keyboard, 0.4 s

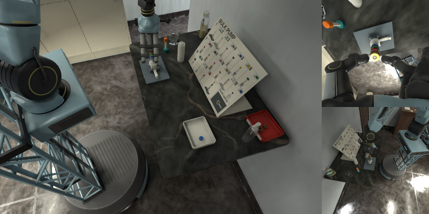R -75 625 796, 0 100 0, -2 0 -100, 31, tips 0 -28 158, 30 124 157, 0 25 160, -30 125 157. Camera 1551, -3 83 55, 100 4 0

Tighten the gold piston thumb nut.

> d1 f2 w1 q45 thumb 0 1 0
